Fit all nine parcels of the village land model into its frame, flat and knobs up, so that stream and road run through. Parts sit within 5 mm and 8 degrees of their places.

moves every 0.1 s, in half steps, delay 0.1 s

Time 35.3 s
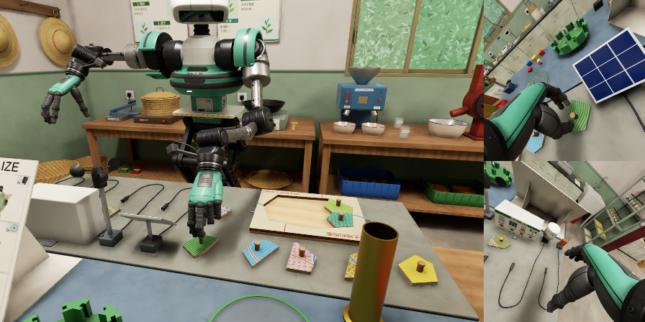C520 R354547482500600500453500412096t515488623i521606624m504606625r487607622l472604602e334499583 L475599395500600500511500599031t515476624i524430626m506430625r490460566l479461560e514555496

L500526503t500496500i499507499m500505500
L500530503t500496500
L502526501t500496500i500504500m500505500
L500516500t500496500i500503500m500505500
L500508500i500504500m500505500
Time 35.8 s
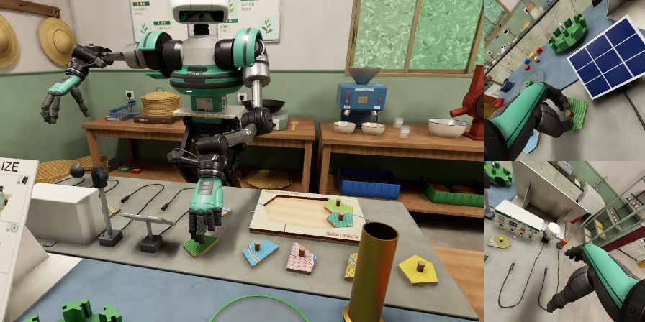C520 R354547482500600500453500412096t515488623i521606624m504606625r487607622l472604602e334499583 L475605396500600501511499599019t515471624i524438625m506437625r490460566l479461560e514556496

Lt500496500i500504500m500505500
Lt500496500i500504500m500505500
Lt500496500i500504500m500505500
Lt500496500i500504500m500505500
Lt500499500i500501500m501500500
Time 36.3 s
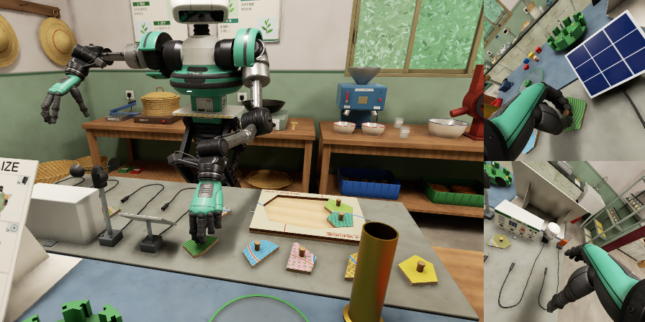C520 R354547482500600500453500412096t515488623i521606624m504606625r487607622l472604602e334499583 L474605396500600500511500599009t515467625i524443625m506444626r490460566l479461560e513556496

Lt500497499m500500499r500500499l500500499
L500498500r500499498l500499498
L500488500m500501499
L503474503t500498499i499502499r500499498
L513456506500504500500l501500499
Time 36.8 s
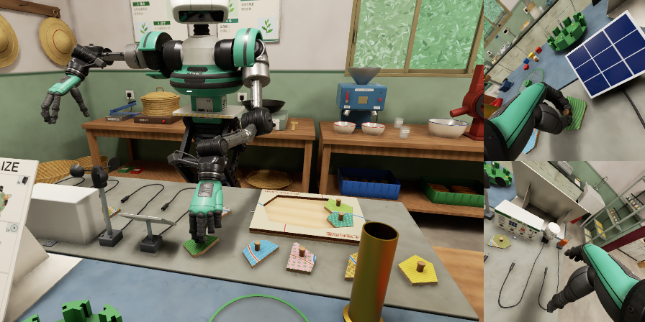C520 R354547482500600500453500412096t515488623i521606624m504606625r487607622l472604602e334499583 L475604396500600500511500599008t515466624i524442626m506444625r490459564l478460558e514556496

L529442508502510501500
L555444514500520500500
L582458523500530500500
L608478529500538500500
L627494534500544500500
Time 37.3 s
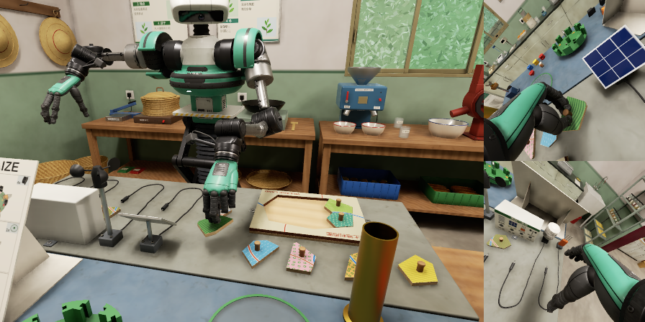C520 R354547482500600500453500412096t515488623i521606624m504606625r487607622l472604602e334499583 L489591399500600500528500596007t515466624i523443625m506444625r490459563l479460557e530556500

L636500536500546503500
L639500536500548503500
L639500536499548502500
L637502537499548502500
L631502535500544503500
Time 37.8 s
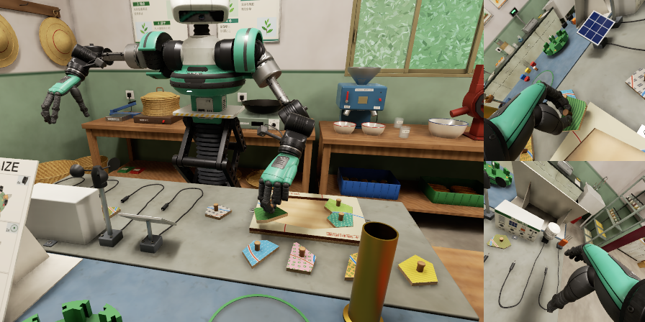C520 R354547482500600500453500412096t515488623i521606624m504606625r487607622l472604602e334499584 L526591408499600498566502575007t515466624i523443625m506444625r490459563l479460557e553549508

L620500530502540501500
L596506524500534500500
L569514517500526500500
L538526510500514500500
L516536505
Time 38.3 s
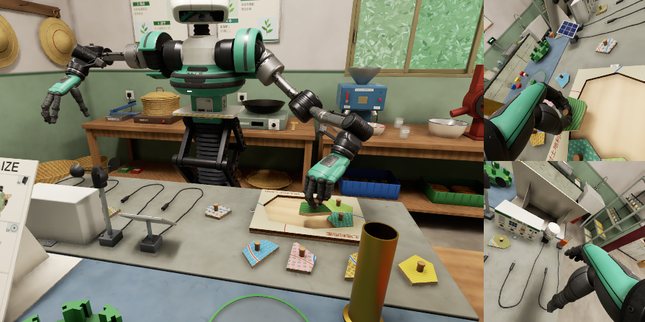C520 R355547482500600500453500412096t515488623i521606624m504606625r487607622l472604602e334499583 L552593414497600499586503551007t515466624i523443625m506444625r490459563l479460557e558542505

L504532501501502498500
L500520500
L500508500
hold
hold
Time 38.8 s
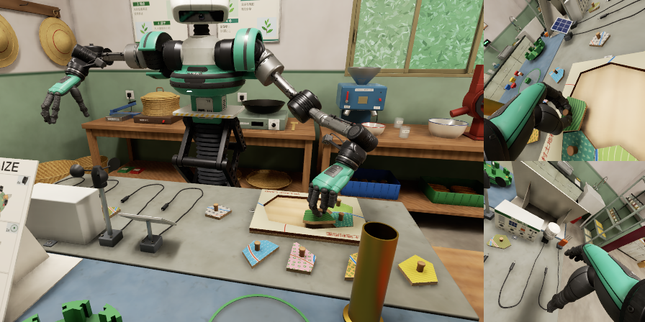C520 R354547482500600500453500412096t515488623i521606624m504606625r487607622l472604602e334499583 L553599415497600499587503549007t515466624i523443625m506444625r490459563l479460557e557543504

L498502499500492503500
L496506499502484504500
L496506499502488504500
L500504500
L500508500
